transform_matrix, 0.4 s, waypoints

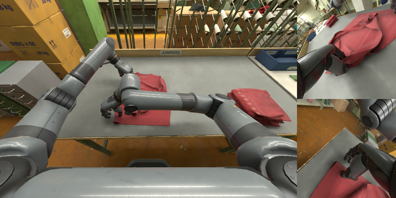R 364 176 29, 0 3 -100, -2 100 3, 37, tips 17 20 124, 26 73 125, 6 74 125, -15 74 121. L 626 144 20, -1 -1 -100, 28 96 -1, 0, tips 18 -48 120, 25 -59 125, 6 -56 124, -13 -51 121. Base. Head 0 53. Camera 124 0 482, 60 0 -80, 0 -100 0
right matrix: -1.000 -0.020 -0.003 0.364 -0.020 0.999 0.029 0.176 0.002 0.030 -1.000 0.029; gripper: 0.037; thumb: 0.017 0.020 0.124; index: 0.026 0.073 0.125; middle: 0.006 0.074 0.125; ring: -0.015 0.074 0.121
left matrix: -0.961 0.278 -0.009 0.626 0.278 0.961 -0.011 0.144 0.006 -0.013 -1.000 0.020; gripper: 0.000; thumb: 0.018 -0.048 0.120; index: 0.025 -0.059 0.125; middle: 0.006 -0.056 0.124; ring: -0.013 -0.051 0.121
base: 0.000 0.000 0.000
head: -0.001 0.925

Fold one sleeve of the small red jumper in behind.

right matrix: -1.000 -0.020 -0.001 0.364 -0.020 0.999 0.041 0.179 0.000 0.041 -0.999 0.023; gripper: 0.038; middle: 0.006 0.073 0.125; ring: -0.015 0.073 0.121
left matrix: -0.965 0.262 -0.009 0.626 0.262 0.965 -0.010 0.142 0.006 -0.012 -1.000 0.020; thumb: 0.022 -0.074 0.105; index: 0.023 -0.036 0.115; middle: 0.006 -0.044 0.118; ring: -0.013 -0.051 0.120
head: 0.004 0.926
